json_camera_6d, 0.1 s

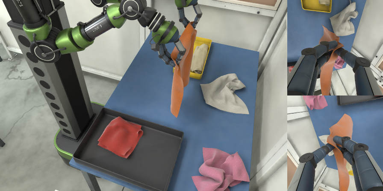R 111 -123 817, 37 68 63, -85 -4 53, 0, tips 0 -7 145, 12 4 147, -12 2 147. L 204 -297 967, 33 74 59, 88 -1 -48, 0, tips 0 6 145, 12 -3 146, -12 -3 147. Base. Camera 892, 0 -66 -75
{"right": {"position": [0.111, -0.123, 0.817], "rotation": [-0.385, 0.730, -0.565, -0.847, -0.036, 0.531], "gripper": 0.000, "thumb": [0.000, -0.007, 0.145], "index": [0.012, 0.004, 0.147], "middle": [-0.012, 0.002, 0.147]}, "left": {"position": [0.204, -0.297, 0.967], "rotation": [0.349, -0.677, 0.648, 0.876, -0.011, -0.483], "gripper": 0.000, "thumb": [0.000, 0.006, 0.145], "index": [0.012, -0.003, 0.146], "middle": [-0.012, -0.003, 0.147]}, "base": [0.000, 0.000, 0.000]}

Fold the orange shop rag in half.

{"right": {"position": [0.111, -0.123, 0.817], "rotation": [-0.385, 0.730, -0.564, -0.846, -0.035, 0.532], "gripper": 0.000, "thumb": [0.000, 0.016, 0.132], "index": [0.012, -0.015, 0.137], "middle": [-0.012, -0.016, 0.137]}, "left": {"position": [0.204, -0.297, 0.967], "rotation": [0.347, -0.677, 0.649, 0.877, -0.012, -0.481], "gripper": 0.000, "thumb": [0.000, -0.017, 0.133], "index": [0.012, 0.012, 0.138], "middle": [-0.012, 0.016, 0.137]}, "base": [0.000, 0.000, 0.000]}
